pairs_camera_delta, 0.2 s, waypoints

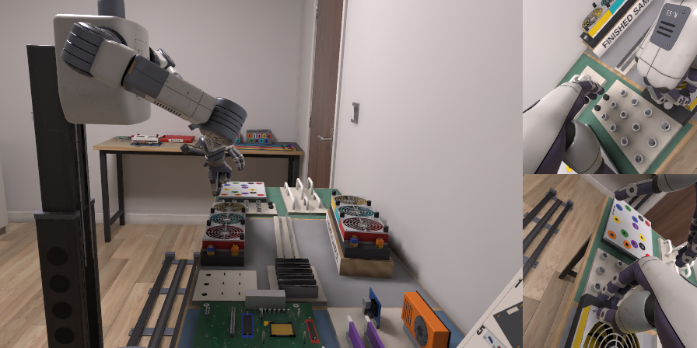R -168 65 1435, -3 97 22, 13 -22 97, 5, tips 16 36 125, 24 56 126, 6 56 125, -10 43 56, -22 42 51. L -153 -24 1537, -4 97 23, -95 -10 28, 96, tips 15 28 114, 21 -121 115, 4 -122 116, -13 -122 112, -28 -117 92. Base. Camera 1299, 3 -97 -22

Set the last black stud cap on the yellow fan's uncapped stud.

R: position x=+0 y=+5 z=+1 rotation rx=+0.1 ry=+0.1 rz=+0.0 grip=-5 thumb thumb_x=+2 thumb_y=+14 thumb_z=-4 index index_x=-2 index_y=-9 index_z=-3 middle middle_x=+0 middle_y=-4 middle_z=-2 ring ring_x=+0 ring_y=+0 ring_z=+0 little little_x=+1 little_y=-1 little_z=+1 | L: position x=+0 y=+0 z=+0 thumb thumb_x=+0 thumb_y=+0 thumb_z=+0 middle middle_x=+0 middle_y=+0 middle_z=+0 ring ring_x=+0 ring_y=+1 ring_z=+0 little little_x=+0 little_y=-2 little_z=-1 | base forward=+0 left=+0 turn_left=+0.0
